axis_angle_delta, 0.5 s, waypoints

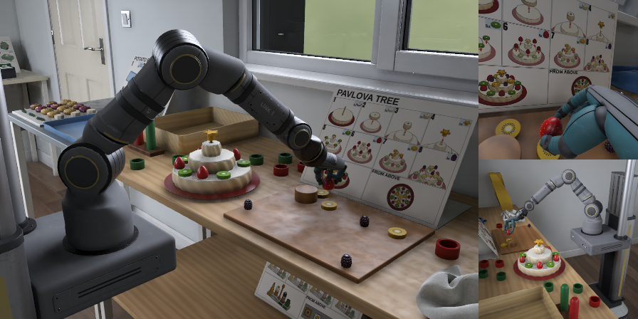R 597 -152 82, 32 38 -87, 77 -64 1, 13, tips 13 22 104, 13 58 105, 6 38 52. Base. Camera -300 -832 515, 63 71 -32, 75 -67 -1

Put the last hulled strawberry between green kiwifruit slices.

position: -4.0 17.9 1.6; rotation: 0.02 0.00 1.00 36.6; gripper: 0.0; thumb: 0.0 0.7 -0.2; index: 0.1 -0.7 -0.2; middle: 0.0 0.0 0.0
base: 0.0 0.0 0.0
